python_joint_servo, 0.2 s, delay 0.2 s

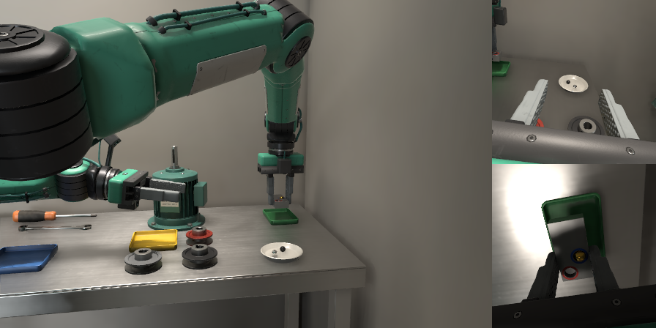R joints -63 131 19 58 137 -63 -16, 647 -642 57, 0 1 -100, 3 -100 -1, 36. L joints 67 -6 -87 77 -47 19 -68, 471 -381 132, -17 -98 -13, -99 17 0, 62. Torso joints 611. Camera -313 -396 327, 97 -16 -18, -16 -99 0
right.servo_j([-1.100, 2.295, 0.334, 1.006, 2.391, -1.094, -0.278])
right.gripper.move(0.036)
left.servo_j([1.175, -0.101, -1.518, 1.352, -0.812, 0.327, -1.183])
left.gripper.move(0.062)
torso.move(0.611)

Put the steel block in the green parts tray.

right.servo_j([-1.100, 2.291, 0.334, 1.013, 2.389, -1.084, -0.274])
right.gripper.move(0.000)
left.servo_j([1.177, -0.100, -1.519, 1.354, -0.812, 0.326, -1.181])
